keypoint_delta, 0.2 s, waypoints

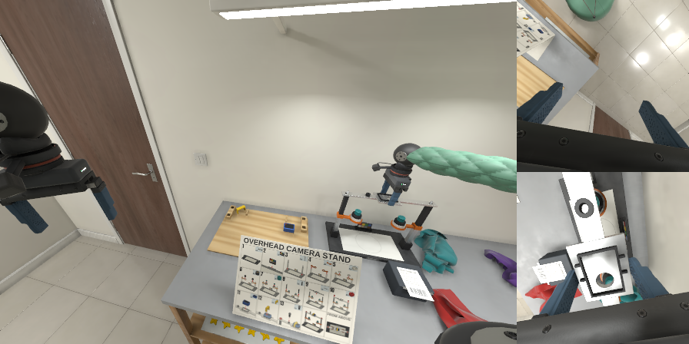R 577 484 610, 0 100 0, 22 0 98, 72. L -372 259 256, 0 100 0, -96 0 -29, 110. Base. Camera 797, 0 50 87, 100 0 0

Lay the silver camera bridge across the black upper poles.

R500500500498500486504500513 L500500500500500500500500500 B500500500
